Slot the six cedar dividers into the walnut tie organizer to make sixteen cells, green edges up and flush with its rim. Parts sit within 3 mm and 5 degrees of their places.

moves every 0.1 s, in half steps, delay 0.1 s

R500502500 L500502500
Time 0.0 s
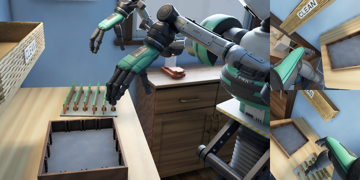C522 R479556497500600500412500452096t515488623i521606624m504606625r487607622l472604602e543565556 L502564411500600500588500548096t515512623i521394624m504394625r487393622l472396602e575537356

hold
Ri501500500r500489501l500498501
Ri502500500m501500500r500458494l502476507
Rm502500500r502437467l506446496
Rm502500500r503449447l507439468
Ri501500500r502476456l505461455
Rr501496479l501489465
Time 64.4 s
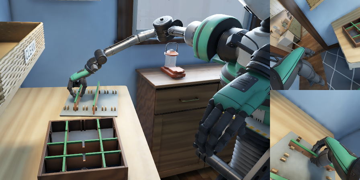C522 R437626543495600500400495496017t515530624i524562625m507563625r490540566l479539559e540546557 L548565361500600500588500548096t515512623i521394624m504394625r487393622l472396602e638544326

R500508500t500504500i500496500m500495500
R500504500t500503500i500496500m500495500
Rt500503500i500496500m500495500
Rt500503500i500496500m500495500
Rt500499500i500496500m500499500
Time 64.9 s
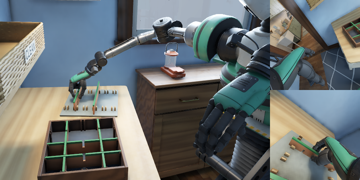C522 R437628543494600500400494496006t515535624i524557625m507555625r490540566l479539559e539547557 L548565361500600500588500548096t515512623i521394624m504394625r487393622l472396602e638544326

Ri500495500
Rt500505499i499499500m499497499
Rt501513496i499498498m499494497r500500498l500500498
Rt502519494i498495497m499492496r500500497
Ri498493497m499491496l501500497
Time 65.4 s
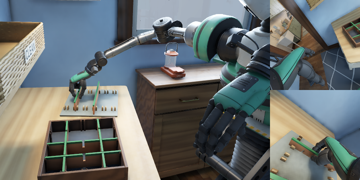C522 R437627543494600500400494496002t515536624i523554625m506553626r490540566l479539559e539547557 L548565361500600500588500548096t515512623i521394624m504394625r487393622l472396602e638544326

Rr500500497
Ri499493497m500491495r500500497l501501498
Rt502516494l500500498
Rr500500497l500500498
R500494500
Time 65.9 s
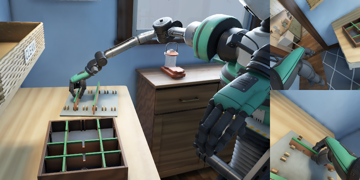C522 R437627543494600500400494496001t515537624i524553625m507553625r490540561l479540555e539547557 L548565361500600500588500548096t515512623i521394624m504394625r487393622l472396602e638544326

R500484500t501516494r500501497l500501498
R500458500
R500436500
R502420498r500501498l500501498
R503424493500496500500
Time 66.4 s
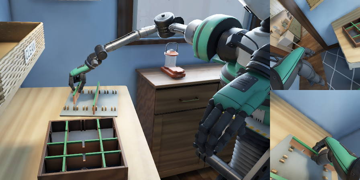C522 R437617544494600500400494497001t515537624i524553625m507553625r490541558l479541553e541542558 L548565361500600500588500548096t515512623i521394624m504394625r487393622l472396602e638544326

R505444483500490500500
R510470469500482498500r499502499
R513490456500474500500
R519500443500466500500
R521502436500462500500
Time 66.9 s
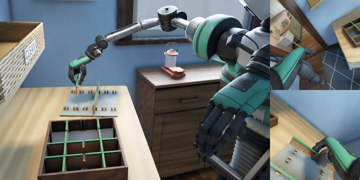C522 R439607536494600499402494482001t515537624i524553625m507553625r490543556l478541551e543534558 L548565361500600500588500548096t515512623i521394624m504394625r487393622l472396602e638544326

R523502432500460500500
R523500432498460500500
R521502432498460500500
R521502432498460500500
R521502432500460500500
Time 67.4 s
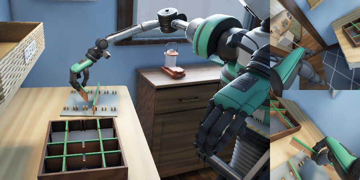C522 R444607519494600497414494449001t515537624i524553625m507553625r490543556l478541551e543537559 L548565361500600500588500548096t515512623i521394624m504394625r487393622l472396602e638544326

R523502432500460500500
R523502432500460502500
R523502432498460502500
R521500432498460500500
R521500434500460500500
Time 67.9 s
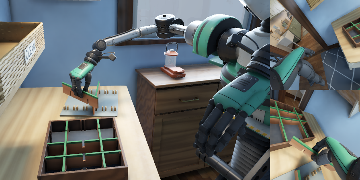C522 R450607503495600496435493424001t515537624i524553625m507553625r490543556l478541551e540543557 L548565361500600500588500548096t515512623i521394624m504394625r487393622l472396602e638544326

R521502434500460500500
R521502432500460500500
R521502432500460500500
R523500432500460500500
R523500432498460500500
